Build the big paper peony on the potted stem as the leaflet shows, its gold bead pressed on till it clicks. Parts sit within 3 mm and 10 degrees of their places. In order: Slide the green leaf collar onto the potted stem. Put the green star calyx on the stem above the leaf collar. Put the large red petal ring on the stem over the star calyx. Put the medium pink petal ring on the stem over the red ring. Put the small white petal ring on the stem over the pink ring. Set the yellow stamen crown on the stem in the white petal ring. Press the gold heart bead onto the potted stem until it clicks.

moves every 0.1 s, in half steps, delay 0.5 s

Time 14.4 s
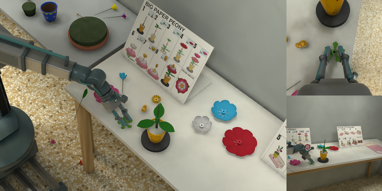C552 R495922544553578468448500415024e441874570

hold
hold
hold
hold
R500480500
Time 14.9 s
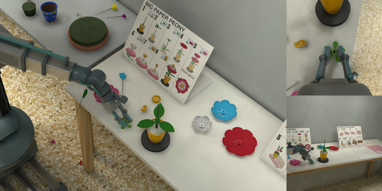C552 R495923544553579468448500415019e441875570

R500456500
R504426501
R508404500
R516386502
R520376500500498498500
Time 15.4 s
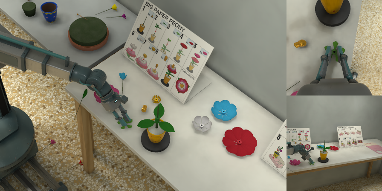C552 R495922544552579467448499415017e441874570

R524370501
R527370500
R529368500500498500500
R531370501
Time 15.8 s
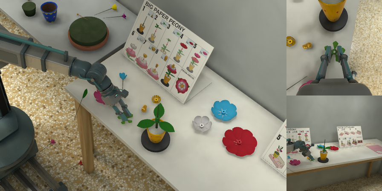C552 R496908544552579468448499415018e442862570

R531368501500498500500
R531372501
R528378502
R526390502500498500500
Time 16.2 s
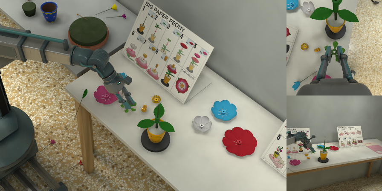C552 R500887545553579468449500414017e446845570

R522410501
R518430500
R512458501
hold
